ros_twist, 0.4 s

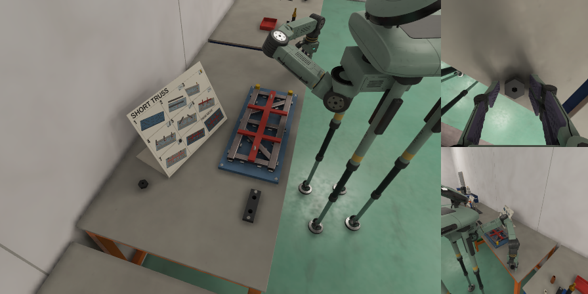R 232 -474 26, 0 0 -100, 23 -97 0, 53. Base. Camera 763 917 919, -2 -65 -76, -100 3 0

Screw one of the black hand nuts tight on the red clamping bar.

twist: {linear: {x: 0.000, y: 0.000, z: 0.000}, angular: {x: 0.00, y: 0.00, z: 0.00}}
gripper: {position: 0.023}
cmd_vel: {linear: {x: 0.000, y: 0.000}, angular: {z: 0.000}}
